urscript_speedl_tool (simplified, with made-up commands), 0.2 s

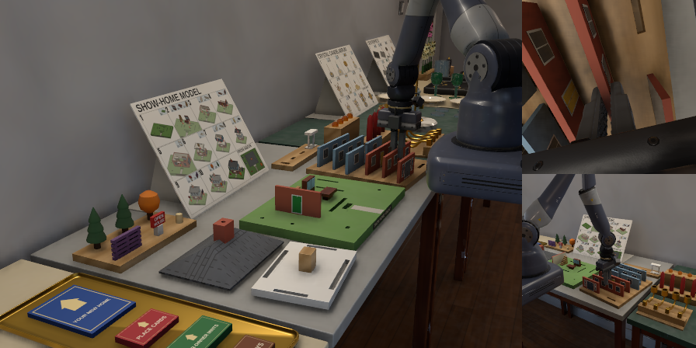R 380 444 1576, 0 100 -1, 83 0 -55, 8. Base. Camera 509, 0 30 95, 100 1 0

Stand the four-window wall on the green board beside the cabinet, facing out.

speedl(in_tool([0.002, 0.001, -0.015, 0.00, 0.00, 0.00]), a=5)
rq_move(255)
set_base([0.000, 0.000, 0.00])
